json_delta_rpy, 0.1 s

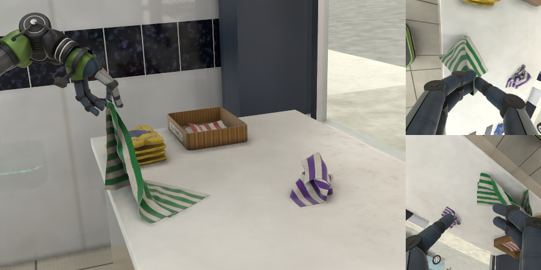R 464 -194 341, 44 -1 -90, -55 79 -28, 59, tips 0 -39 145, 12 38 147, -12 38 146. L 494 39 301, 42 -2 -91, 91 -4 42, 0, tips 0 7 146, 12 -4 145, -12 -5 148. Base. Camera 287 -1438 644, 31 90 -30, 94 -34 -5

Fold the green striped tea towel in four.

{"right": {"position": {"x": -1.2, "y": 3.5, "z": -12.4}, "rotation": {"roll": 0.3, "pitch": -0.9, "yaw": -0.8}, "grip": 0.54, "thumb": {"thumb_x": 0.0, "thumb_y": -2.0, "thumb_z": 0.0}, "index": {"index_x": 0.0, "index_y": 2.0, "index_z": 0.0}, "middle": {"middle_x": 0.0, "middle_y": 2.3, "middle_z": 0.0}}, "left": {"position": {"x": 6.6, "y": -1.1, "z": 7.2}}}
